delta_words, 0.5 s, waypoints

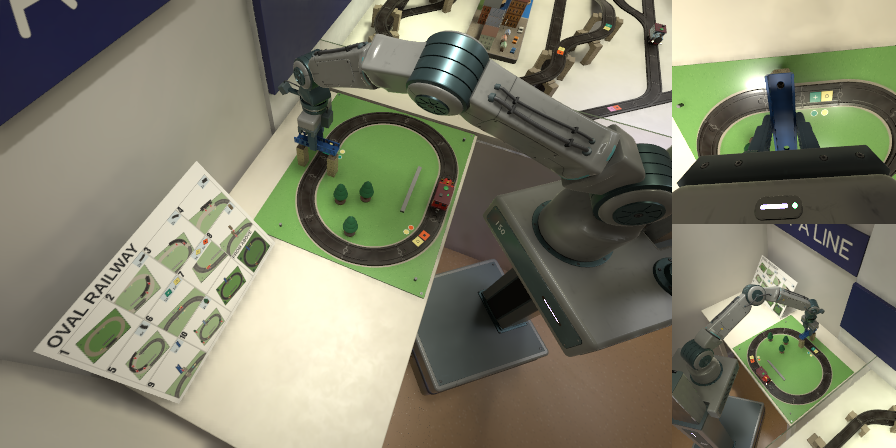R -41 697 681, 1 100 0, 40 -1 92, 31. Base. Camera 1617, 2 86 51, 100 -2 0

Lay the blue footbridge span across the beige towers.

R left 1 down 15 tipaway 0 close 9 B500500500
